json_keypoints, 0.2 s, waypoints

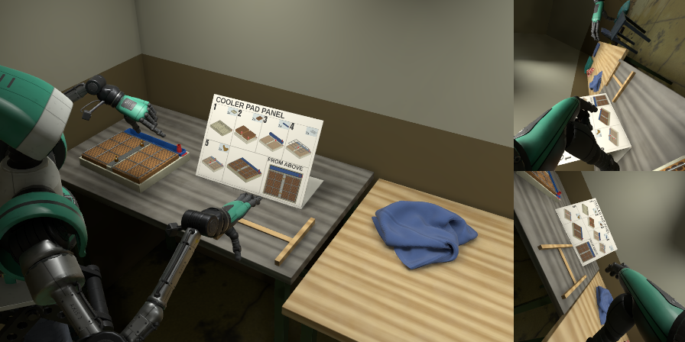R 513 -206 1031, 51 -1 -86, 51 82 28, 96, tips 15 -33 109, 21 127 110, 4 128 111, -12 128 107, -30 122 87. L 399 352 1057, 45 11 -89, -54 82 -18, 69, tips 16 11 124, 15 -104 124, 6 -44 74, -10 -40 66, -21 -39 60. Base. Camera 144 -1189 1923, 31 77 -56, 92 -38 -1
{"right": {"points": [452.0, -204.1, 1134.3, 483.4, -253.0, 1014.3, 542.0, -158.4, 1047.1], "thumb": [15.3, -33.5, 109.1], "index": [21.2, 126.7, 109.6], "middle": [3.9, 127.7, 110.9], "ring": [-12.5, 128.1, 107.0], "little": [-29.7, 122.3, 86.9]}, "left": {"points": [344.8, 338.9, 1163.6, 375.1, 388.4, 1049.5, 423.1, 314.9, 1065.2], "thumb": [15.7, 10.6, 123.6], "index": [15.3, -103.6, 124.4], "middle": [6.0, -43.6, 74.1], "ring": [-9.8, -40.4, 66.0], "little": [-21.4, -39.3, 59.6]}, "base": [0.0, 0.0, 0.000]}

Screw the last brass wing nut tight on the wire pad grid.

{"right": {"points": [452.7, -204.9, 1135.2, 483.3, -253.6, 1014.9, 541.7, -158.7, 1047.3], "thumb": [15.1, -34.0, 108.4], "index": [21.1, 127.6, 108.8], "middle": [3.8, 127.8, 110.8], "ring": [-12.4, 128.8, 106.8], "little": [-29.8, 123.3, 86.1]}, "left": {"points": [361.4, 299.5, 1189.8, 407.3, 339.0, 1076.5, 440.4, 255.9, 1098.3], "thumb": [15.0, 12.0, 123.1], "index": [15.2, -105.8, 123.6], "middle": [5.7, -44.1, 73.4], "ring": [-9.9, -40.5, 65.9], "little": [-21.2, -39.3, 59.7]}, "base": [-0.7, -0.2, 0.000]}
